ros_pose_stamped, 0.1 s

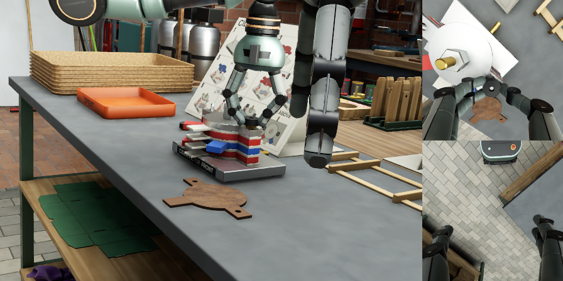R 600 -108 230, 0 0 -100, 0 100 0, 126, tips 0 -75 146, 12 74 147, -12 74 147. L 525 413 111, 0 0 -100, 98 -20 0, 20, tips 0 19 144, 12 -19 146, -12 -17 146. Base. Camera 572 -516 317, -12 96 -27, 99 15 9
right_pose: {position: {x: 0.5996, y: -0.1081, z: 0.2300}, orientation: {x: 0.000, y: -1.000, z: 0.001, w: 0.001}}
right_gripper: {position: 0.1261}
right_thumb: {thumb_x: 0.0000, thumb_y: -0.0749, thumb_z: 0.1456}
right_index: {index_x: 0.0115, index_y: 0.0737, index_z: 0.1467}
right_middle: {middle_x: -0.0115, middle_y: 0.0737, middle_z: 0.1467}
left_pose: {position: {x: 0.5246, y: 0.4127, z: 0.1114}, orientation: {x: 0.773, y: 0.634, z: -0.002, w: 0.000}}
left_gripper: {position: 0.0196}
left_thumb: {thumb_x: 0.0000, thumb_y: 0.0188, thumb_z: 0.1445}
left_index: {index_x: 0.0115, index_y: -0.0188, index_z: 0.1458}
left_middle: {middle_x: -0.0115, middle_y: -0.0172, middle_z: 0.1457}
base: {forward: 0.0000, left: 0.0000, turn_left: 0.000}

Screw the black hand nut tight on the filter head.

right_pose: {position: {x: 0.5994, y: -0.1081, z: 0.2301}, orientation: {x: 0.000, y: -1.000, z: 0.000, w: 0.001}}
right_index: {index_x: 0.0115, index_y: 0.0736, index_z: 0.1468}
right_middle: {middle_x: -0.0115, middle_y: 0.0736, middle_z: 0.1468}
left_pose: {position: {x: 0.5240, y: 0.4130, z: 0.1118}, orientation: {x: 0.865, y: 0.502, z: 0.000, w: 0.000}}
left_gripper: {position: 0.0046}
left_thumb: {thumb_x: 0.0000, thumb_y: 0.0045, thumb_z: 0.1386}
left_index: {index_x: 0.0115, index_y: -0.0095, index_z: 0.1422}
left_middle: {middle_x: -0.0115, middle_y: -0.0068, middle_z: 0.1418}
base: {forward: -0.0002, left: 0.0001, turn_left: 0.000}
